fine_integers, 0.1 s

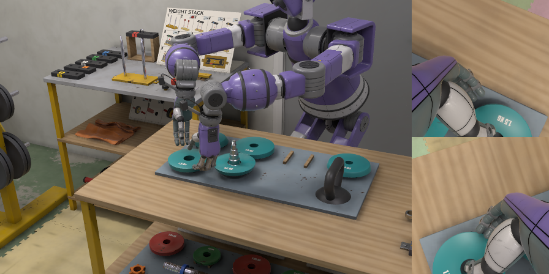R 617 -61 83, 46 53 -71, -33 -64 -69, 46, tips 15 16 124, 21 77 125, 4 77 126, -12 78 121. L 668 63 83, -5 -70 -71, -22 -68 70, 46, tips 15 -16 124, 21 -77 125, 4 -77 125, -12 -78 121. Base. Camera 1576 1154 831, -60 -68 -43, -74 68 -4
61665,-6127,8274,-23143,6459,-4216,4578,1495,1629,12445,2110,7703,12531,384,7711,12556,-1246,7776,12147,66786,6337,8302,23417,-2797,474,4598,1453,-1604,12449,2107,-7710,12520,396,-7694,12502,-1207,-7819,12144,0,0,0

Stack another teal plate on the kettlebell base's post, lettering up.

62332,-7350,7876,-23160,6366,-4262,4583,1501,1639,12447,2107,7708,12528,381,7700,12557,-1243,7738,12127,67288,4989,7801,23447,-2699,620,4587,1460,-1605,12450,2104,-7715,12517,398,-7712,12507,-1196,-7784,12150,-2,0,0
